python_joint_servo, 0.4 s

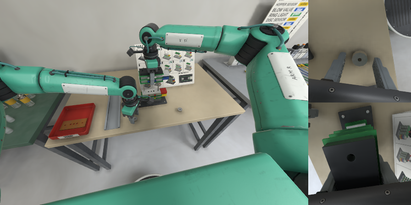R joints 108 27 -99 91 -74 89 -27, 609 -91 169, -1 0 -100, 100 0 -1, 56. L joints 101 22 -107 113 95 -74 152, 474 27 27, 0 0 -100, -89 45 0, 50. Torso joints 528. Base. Camera 135 -16 498, 67 -13 -73, -19 -98 0
right.servo_j([1.890, 0.466, -1.727, 1.588, -1.285, 1.556, -0.472])
right.gripper.move(0.056)
left.servo_j([1.771, 0.384, -1.869, 1.974, 1.657, -1.298, 2.655])
left.gripper.move(0.050)
torso.move(0.528)
base.move(0.000, 0.000, 0.000)

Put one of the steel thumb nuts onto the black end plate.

right.servo_j([1.885, 0.466, -1.734, 1.593, -1.291, 1.548, -0.469])
right.gripper.move(0.046)
left.servo_j([1.753, 0.381, -1.885, 1.971, 1.631, -1.283, 2.660])
